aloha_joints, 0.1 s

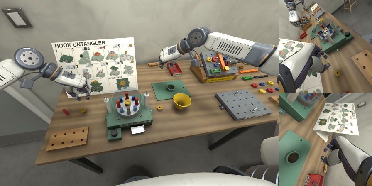R joints 96 58 -96 93 104 -50 -54, 624 -253 146, 38 -13 -92, 22 97 -5, 10, tips 15 29 124, 15 64 125, 6 44 74, -10 40 66, -22 39 59. L joints 77 55 -73 100 113 -74 -47, 493 181 122, -7 0 -100, 0 100 0, 11, tips 15 -28 124, 15 -65 126, 6 -44 74, -10 -40 66, -21 -39 60. Torso joints 665. Base. Head -10 49. Camera 127 -14 524, 65 -12 -75, -18 -98 0
[1.350, 0.955, -1.276, 1.748, 1.975, -1.294, -0.816, 0.11, 0.015, -0.028, 0.124, 0.015, -0.065, 0.126, 0.006, -0.044, 0.074, -0.010, -0.040, 0.066, -0.021, -0.039, 0.060, 1.682, 1.006, -1.669, 1.624, 1.819, -0.875, -0.951, 0.10, 0.015, 0.029, 0.124, 0.015, 0.064, 0.125, 0.006, 0.044, 0.074, -0.010, 0.040, 0.066, -0.022, 0.039, 0.059, 0.665, 0.000, 0.000, 0.000, -0.183, 0.849]

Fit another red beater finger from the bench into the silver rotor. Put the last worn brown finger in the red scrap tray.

[1.309, 1.017, -1.273, 1.648, 2.034, -1.371, -0.967, 0.11, 0.015, -0.029, 0.124, 0.015, -0.065, 0.126, 0.006, -0.043, 0.074, -0.010, -0.040, 0.066, -0.021, -0.039, 0.059, 1.722, 0.987, -1.671, 1.720, 1.850, -0.940, -0.825, 0.10, 0.016, 0.029, 0.124, 0.015, 0.065, 0.125, 0.006, 0.044, 0.074, -0.010, 0.040, 0.066, -0.021, 0.039, 0.059, 0.665, 0.000, 0.000, 0.000, -0.185, 0.849]
